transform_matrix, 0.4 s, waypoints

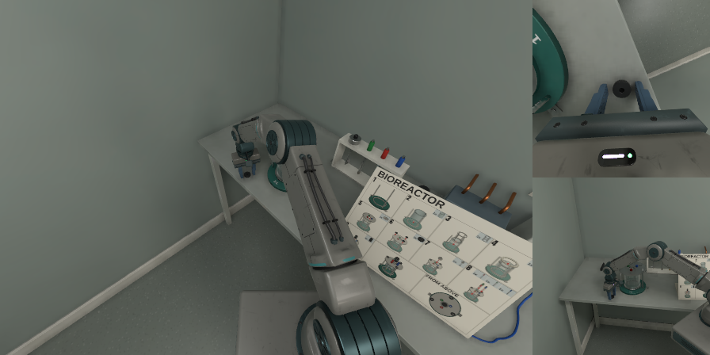R 674 238 17, 1 -1 -100, -33 94 -1, 45. Base. Camera 3 151 734, 67 0 -74, 1 -100 0
matrix: -0.943 -0.334 0.006 0.674 -0.334 0.942 -0.009 0.238 -0.003 -0.010 -1.000 0.017; gripper: 0.045
base: 0.000 0.000 0.000

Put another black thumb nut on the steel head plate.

matrix: -0.942 -0.334 0.007 0.674 -0.334 0.942 -0.008 0.238 -0.004 -0.010 -1.000 0.017; gripper: 0.023
base: 0.000 0.000 -0.001
